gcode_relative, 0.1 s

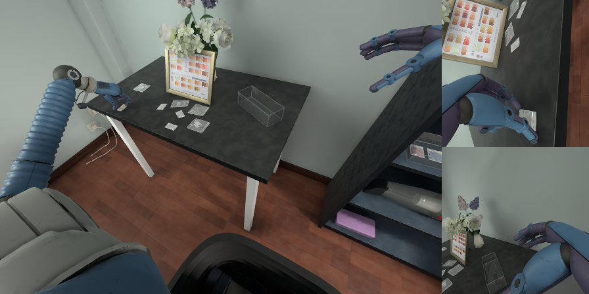R 644 -31 310, -12 82 -55, 95 25 17, 116, tips 15 -27 139, 23 111 142, 6 111 142, -11 111 137. L 505 875 17, 20 29 -94, -81 59 1, 27, tips 16 -11 144, 15 -70 142, 6 -36 80, -9 -31 71. Camera 129 46 531, 54 37 -76, 50 -86 -7

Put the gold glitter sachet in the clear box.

T2 G91 G1 X0.1 Y0.3 Z-1.5 A0.0 B0.0 C0.0 S24.5
